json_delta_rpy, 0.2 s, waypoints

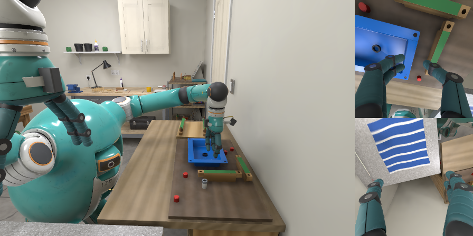R 300 -366 310, 0 0 -100, 0 100 0, 126, tips 0 -75 146, 12 74 147, -12 74 147. L 523 127 103, -1 0 -100, 38 -93 0, 37, tips 0 28 145, 12 -26 146, -12 -27 147. Base. Camera 557 -568 454, -24 92 -30, 97 25 0

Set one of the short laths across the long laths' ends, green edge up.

{"right": {"position": {"x": 0.0, "y": 0.2, "z": 0.1}, "rotation": {"roll": 0.1, "pitch": 0.0, "yaw": 0.0}}, "left": {"position": {"x": 20.4, "y": -41.0, "z": -5.2}, "rotation": {"roll": -0.3, "pitch": -0.5, "yaw": -6.8}, "thumb": {"thumb_x": 0.0, "thumb_y": 0.1, "thumb_z": 0.0}, "index": {"index_x": 0.0, "index_y": -0.1, "index_z": -0.1}, "middle": {"middle_x": 0.0, "middle_y": 0.5, "middle_z": -0.1}}, "base": {"forward": 0.0, "left": -0.1, "turn_left": 0.0}}
